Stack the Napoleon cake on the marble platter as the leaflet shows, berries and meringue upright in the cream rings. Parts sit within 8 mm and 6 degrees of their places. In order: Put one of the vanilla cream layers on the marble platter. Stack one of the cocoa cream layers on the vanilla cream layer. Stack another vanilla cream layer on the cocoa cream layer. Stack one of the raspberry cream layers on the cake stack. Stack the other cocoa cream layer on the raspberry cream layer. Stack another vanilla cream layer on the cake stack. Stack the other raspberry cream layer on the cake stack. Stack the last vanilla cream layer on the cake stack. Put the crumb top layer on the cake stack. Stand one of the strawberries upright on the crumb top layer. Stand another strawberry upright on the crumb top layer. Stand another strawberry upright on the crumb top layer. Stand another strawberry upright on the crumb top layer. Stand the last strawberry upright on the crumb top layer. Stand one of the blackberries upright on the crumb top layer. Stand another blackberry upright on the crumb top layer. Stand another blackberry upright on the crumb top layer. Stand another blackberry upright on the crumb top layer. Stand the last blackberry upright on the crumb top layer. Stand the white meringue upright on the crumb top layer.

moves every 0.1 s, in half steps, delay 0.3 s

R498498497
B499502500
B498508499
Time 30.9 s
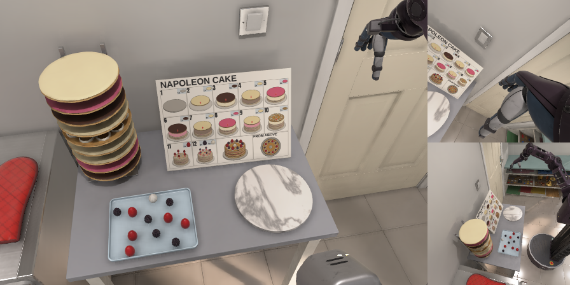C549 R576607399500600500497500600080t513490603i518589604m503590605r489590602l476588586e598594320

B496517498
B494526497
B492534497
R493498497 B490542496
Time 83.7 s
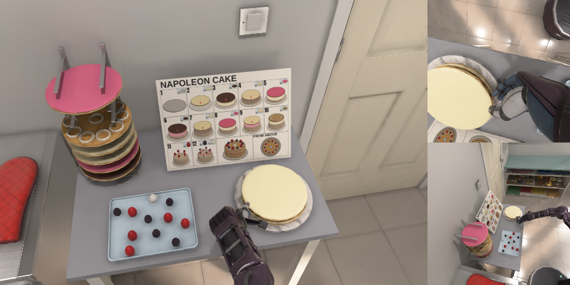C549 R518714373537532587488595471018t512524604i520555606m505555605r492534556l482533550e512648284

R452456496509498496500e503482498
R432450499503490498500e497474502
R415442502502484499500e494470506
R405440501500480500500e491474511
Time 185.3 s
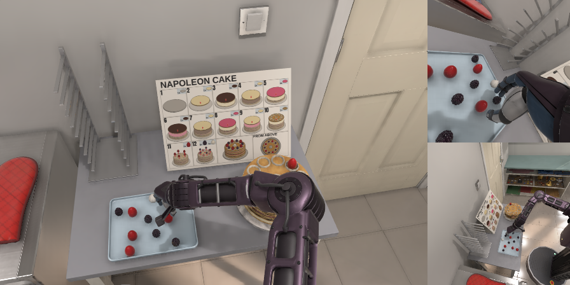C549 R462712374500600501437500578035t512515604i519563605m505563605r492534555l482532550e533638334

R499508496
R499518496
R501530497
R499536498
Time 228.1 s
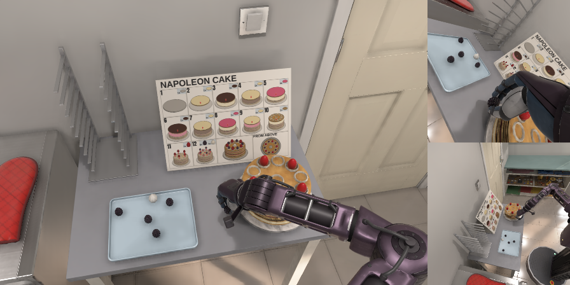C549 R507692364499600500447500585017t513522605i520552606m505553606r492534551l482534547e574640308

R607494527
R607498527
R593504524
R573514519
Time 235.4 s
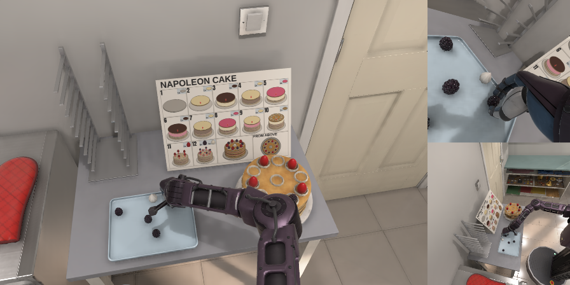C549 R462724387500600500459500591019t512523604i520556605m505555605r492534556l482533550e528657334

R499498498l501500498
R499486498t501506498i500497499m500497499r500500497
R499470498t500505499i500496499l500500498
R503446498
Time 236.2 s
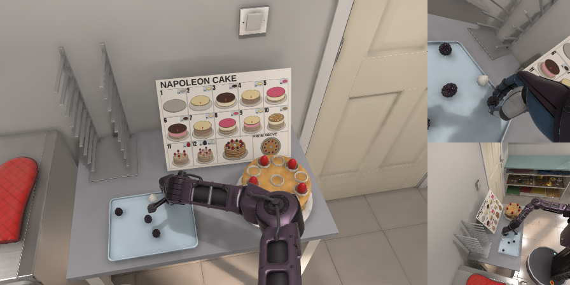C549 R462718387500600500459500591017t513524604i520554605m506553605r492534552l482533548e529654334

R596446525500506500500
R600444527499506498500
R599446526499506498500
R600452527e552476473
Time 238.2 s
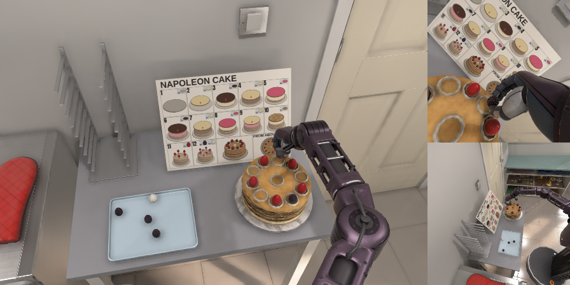C549 R545694409500600500471500596017t512524605i520554605m506553605r492535551l482534546e561645321

hold
R496498498
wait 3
R496506498
R496512498
R496518498
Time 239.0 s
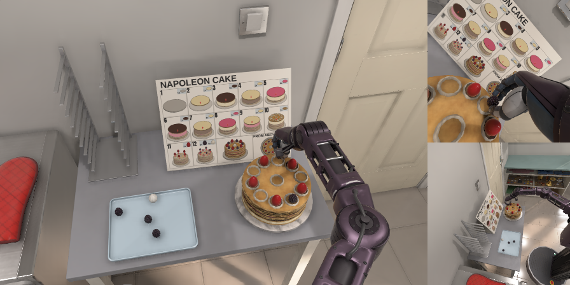C549 R544694409501600500471500596017t512524605i520554605m506553605r492535551l482534546e561645321

R498520497501500502500
R498518497
R499512498t500504499i500498499m500499499
R499506498t500501500i500499500m500499500
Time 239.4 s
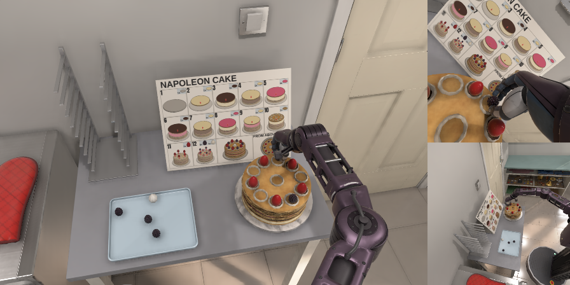C549 R544697409501600500471500596017t512524605i520554605m506553605r492535551l482534546e561647321

Rt500499500i500501500m500501500
Rt500497500i500503500m500503500
Rt500496500i500504500m500504500
hold
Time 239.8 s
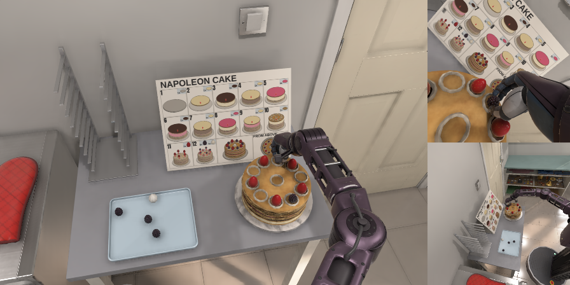C549 R544700409500600501471499596019t512523605i520555605m506554605r492535551l482534546e561648321

Rt500499500m500503500r500500502l500500501
hold
R497496499l500500501
R497484499r499500502l500500501
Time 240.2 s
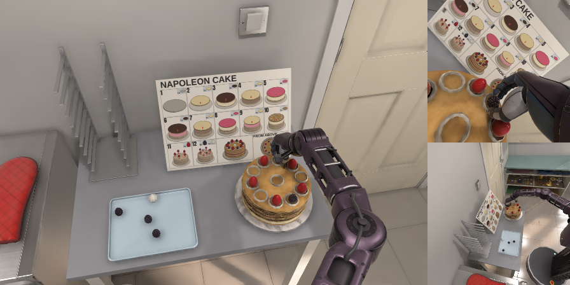C549 R544700409500600501471499596026t512520605i520559605m506558605r492535551l482534546e561649321

R496470498t501500500l500500501
R491454494l500500501
R482446488t500497500i499503500m500503500r500500501l500500501
R456458474500502500500e516464487
R431480462500504500500t500498500i500502500
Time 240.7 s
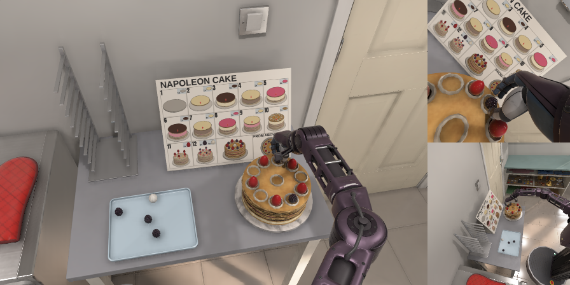C549 R544697409500600501471499596026t512520605i520559605m506559605r491535554l482534548e561647321

R409494450498506501500r500499501
R400498444498508501500l500499501
R396500442500506500500
R393502441500506500500
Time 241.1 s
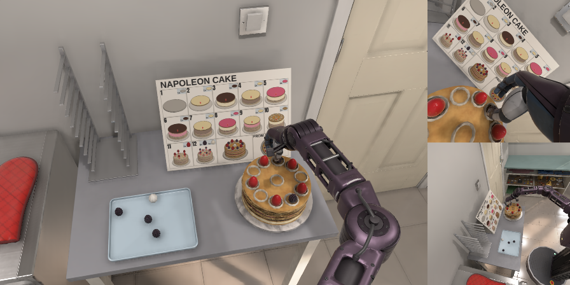C549 R534690403500600501473499596032t512517605i520562605m506562605r491535555l482534549e564640318

R395506443498508501500e474486519
R395512443498508501500l501500500e466492525
R395520443498508501500e458496528
R396526445498508501500
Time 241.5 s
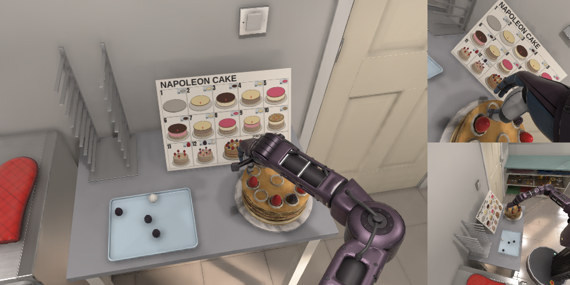C549 R513690392500600501478499598032t512517605i520562605m506562605r491534556l482533550e562637319

R398530445500510500500
R397534443500510500500
R397536443500510500500e426518537
R398536445498510501500e412494534
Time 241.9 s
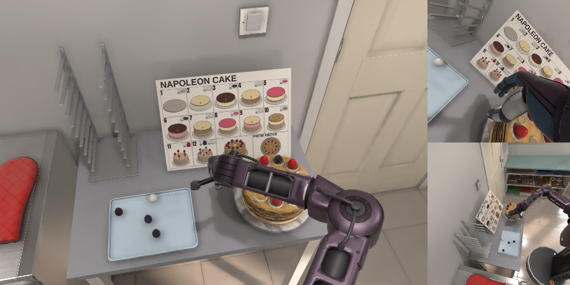C549 R494694382500600500483500599032t512517605i520562605m506562605r491534556l482533550e556637324

R398536445500510500500e393474531
R404538446500510500500e386474523
R416542453500508500500e400496516
R434546462500506500500e420520510
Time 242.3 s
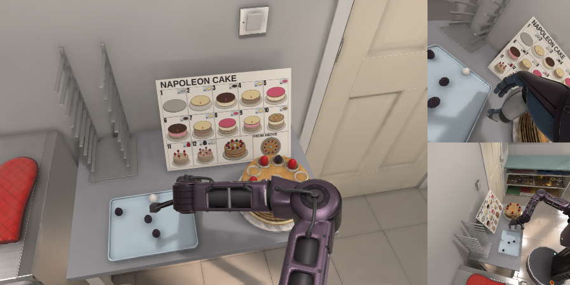C549 R471702370500600500491500600032t512517605i520562605m506562605r491534556l482533550e534637333

R460544476500504500500
R484534491
R496520498
hold
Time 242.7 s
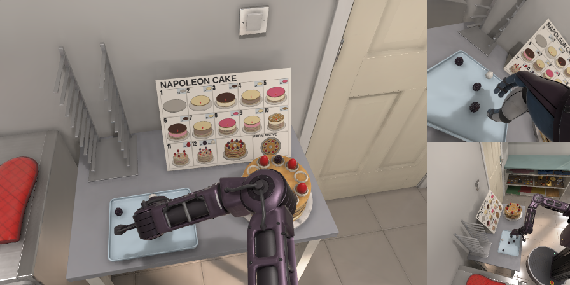C549 R456710362500600500496500600032t512517605i520562605m506562605r491534556l482533550e519638336

hold
hold
R499508498
R499520498
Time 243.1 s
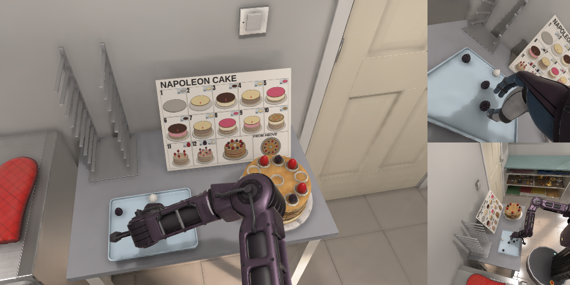C549 R454715361500600500497500600032t512517605i520562605m506562605r491534556l482533550e516641336

R499530498
R499534498
R499534496
R499526498
R499514498500500500500
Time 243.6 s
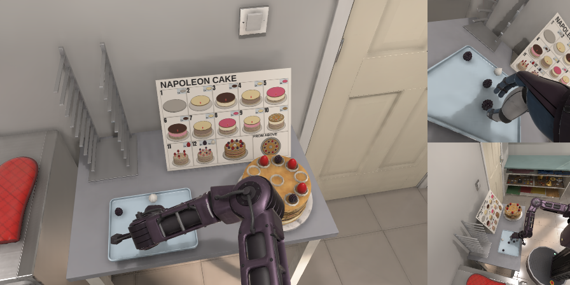C549 R454718361500600500497500600032t512517605i520562605m506562605r491534556l482533550e516644336

hold
hold
Rt500505500i500494500m500495500
hold
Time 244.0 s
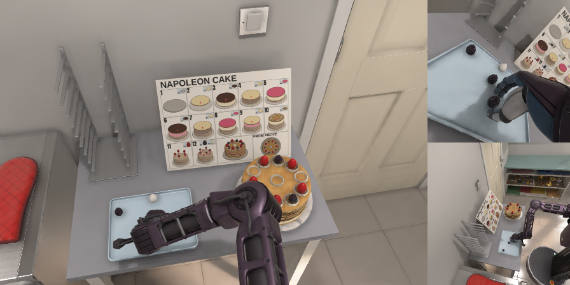C549 R454724361500600500497500600032t512517605i520562605m506562605r491534556l482533550e515648336

Rt500505500i500494500m500495500
Rt500505500i500494500m500495500
Rt500504500i500494500m500495500
Rt500499500i500499500m500495500
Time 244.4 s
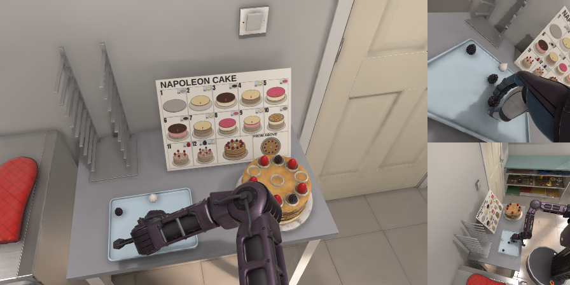C549 R454724361500600500497500600023t513521605i520556606m506557605r491534556l482533550e515648336

Rt500504499i499497499m499499499
Rt501507498i499497499r500500498l500500499
R499494498t501508498i499496499m500499499l500500498
R499482498r500500497
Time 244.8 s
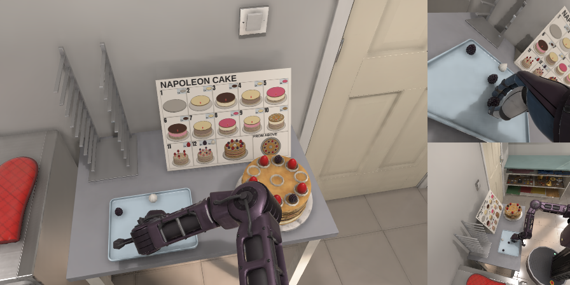C549 R454724361500600500497500600019t512521605i520553606m506553606r491534556l482533550e516648336

R500462500l500500498
R503438501500502500500l500501498e509450499
R517432503500506500500
R537440509500510500500r500501499
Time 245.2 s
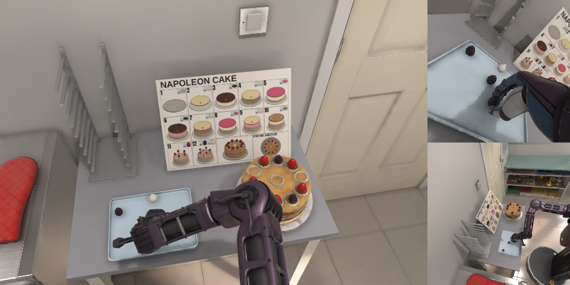C549 R454722361500600500497500600018t512523604i520553606m506554605r491534553l482533548e516647336

R560450518500516500500e545448492
R582456525499522498500e552442487
R591458528499526498500e553436482
R597458529499526498500e554438476
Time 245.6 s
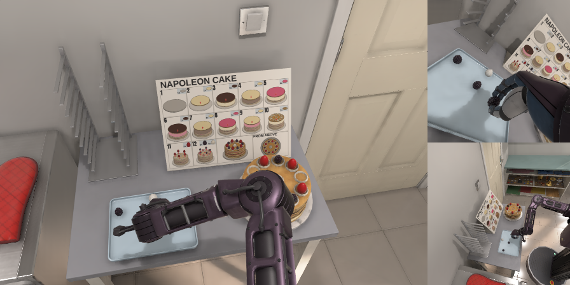C549 R459709362499600500502500600018t512523604i520553606m506554605r492534552l482534546e520638336

R595458531500526500500e557452474
R598456531500526500500e565466471
R597458529500526500500e565476471
R597460529501526497500e559480470
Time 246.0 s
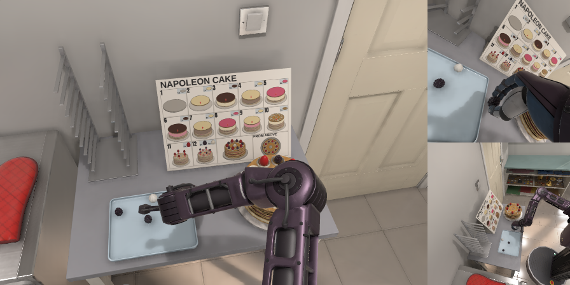C549 R481699369500600500522500598018t512523604i520553606m506554605r492534552l482534546e534624330

R598466531501526497500e557486469
R600472532499524498500e555494471
R600480532500522500500e553502472
R603486532502520499500
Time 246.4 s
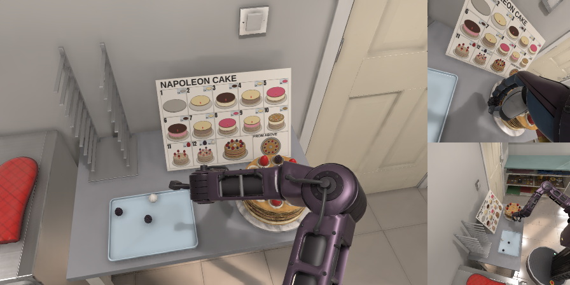C549 R502691376500600500540500592018t512523604i520553606m506554605r492534552l482534546e547619324

R603492532502518499500
R600496532499518498500
R600500532499518498500
R603500532502516499500
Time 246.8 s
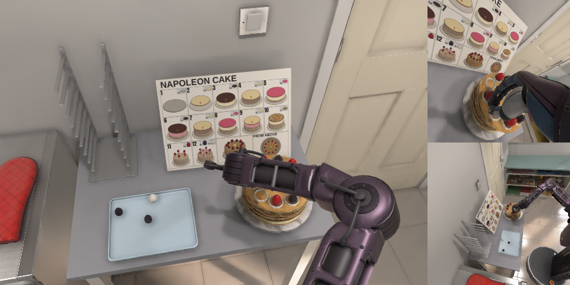C549 R521689382500600500551500586018t512523604i520553606m506554605r492534552l482534546e556620319

R602498531502516499500
R597498529502516499500
R582504525502514499500
R558514519502510499500
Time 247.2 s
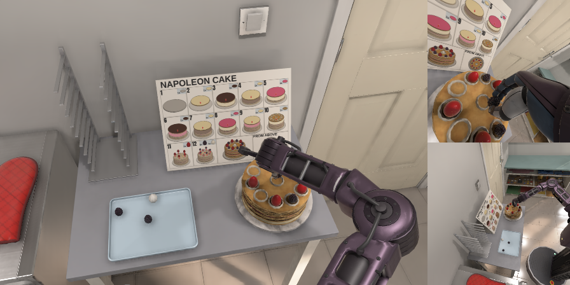C549 R545688389500600500562501578018t512523604i520553606m506554605r492534552l482534546e565625314

R537524512502506499500
R515528504
R502522499
Rt500505499r500500499
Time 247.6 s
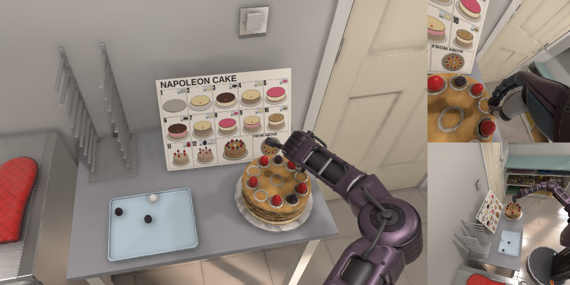C549 R558691393499600500568501573018t512523604i520553606m506554605r492534552l482534546e566628314

hold
hold
R499506498
R497514499
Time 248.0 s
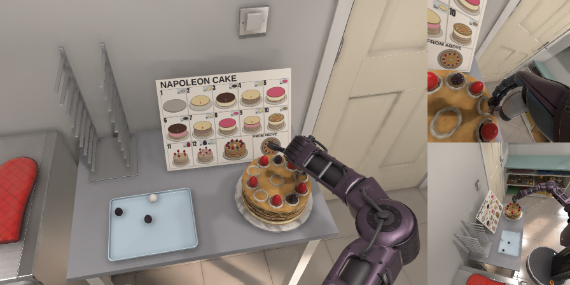C549 R559695394500600500568500573018t512523604i520553606m506554605r492534551l482534546e566631315

R494520499
R494520499
R496516498500502500500
R497512499t501504499i500497499
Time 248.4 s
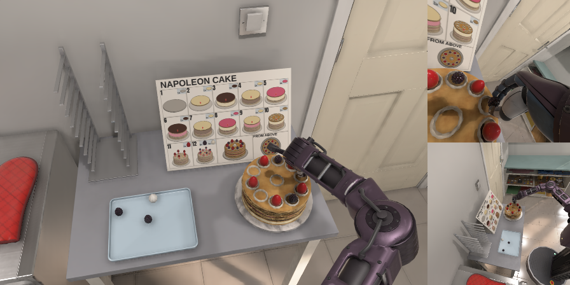C549 R559697394500600500568500573018t512523604i520553606m506554605r492534551l482534546e566632315

Rt500501500i500499500m500499500
Rt500499500i500501500m500501500
Rt500497500i500504500m500504500
Rt500496500i500505500m500505500
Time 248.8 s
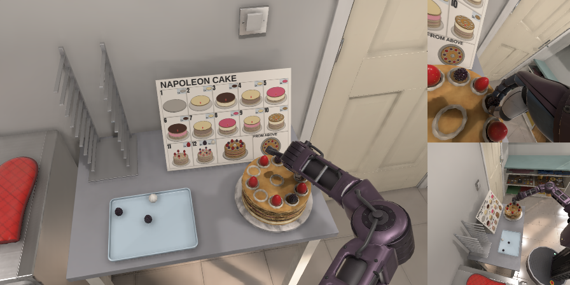C549 R559700394500600500569500572018t512523604i520553606m506554605r492534551l482534546e566633316

Rt500497500i500505500
Rt501500500r500500502l500500501
R498498497r500500503
R498496497l500500501
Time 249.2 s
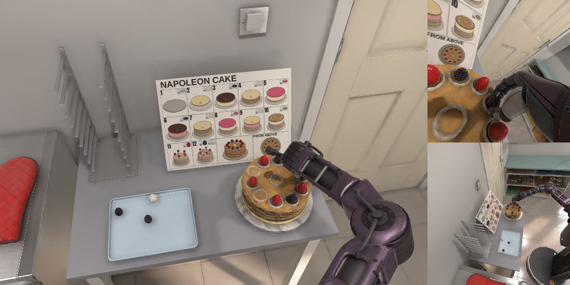C549 R559700394500600500569500572026t512519605i520558606m506558605r492534551l482534546e566634316

R499486498i500499500r500500502l500500501
R497472499r500500502l500500501
R493456497500498500500l500500501
R484448494t500497500i500502500m500502500l501499502
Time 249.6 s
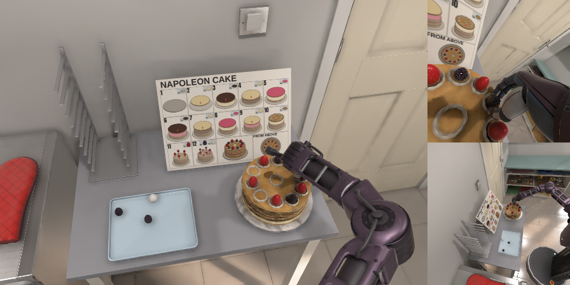C549 R559700394500600500569500572027t512520605i520560606m506559605r492534554l482534547e566633316

R464460490499494498500l501499502
R441480487499490498500
R417492483500484500500
R400496480500482500500e480488513
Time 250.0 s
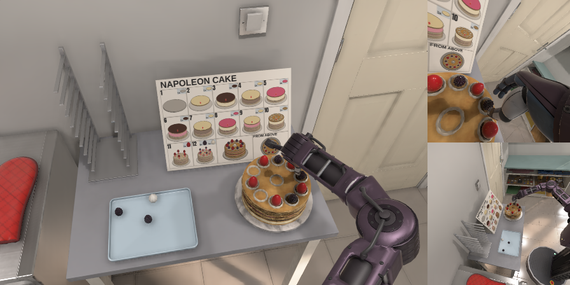C549 R557691393500600500568500573029t512519605i520560606m506560605r492534555l482533549e566630315

R391498477500480500500e472484519
R388500476500482500500e467488522
R388500476500480500500e460492527
R390500475498480501500e457492526
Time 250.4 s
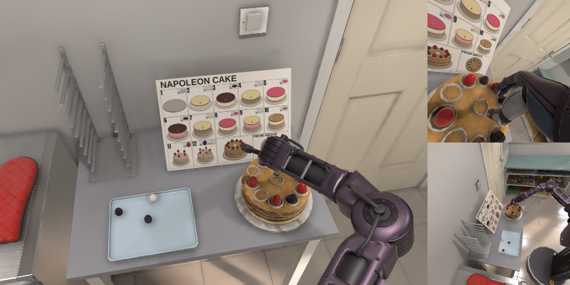C549 R539690390500600500559500580031t512517605i520561606m506561605r492534555l482533550e564628316

R388502476498480501500e453492527
R391506477500478500500e453498527
R389514478500474500500e447502528
R391520477500474500500e444506528
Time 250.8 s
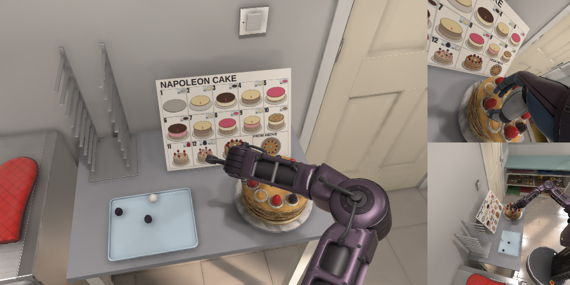C549 R517690386500600500548500588031t512517605i520561606m506561605r492534555l482533550e556625321

R392526476499472503500e441510527
R393530477501470502500
R393534477500470500500
R396532478500470500500
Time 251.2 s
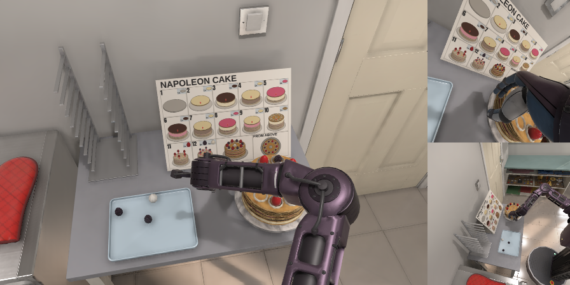C549 R492694381500600500529500596031t512517605i520561606m506561605r492534555l482533550e541626329

R393534477500468500500e433524518
R396532478501470502500e431522515
R396532478501470502500
R403532478500472500500
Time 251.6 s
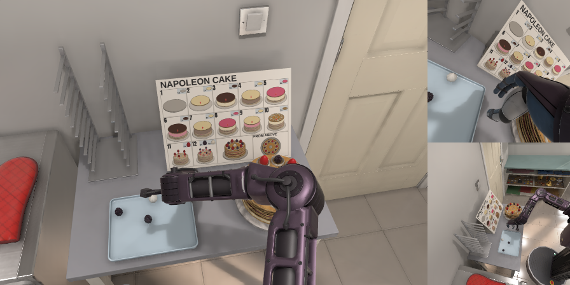C549 R473700377501600500510500599031t512517605i520561606m506561605r492534555l482533550e532630333

R424536483500478500500
R445540486501484502500
R471538493
R488530496e486516500
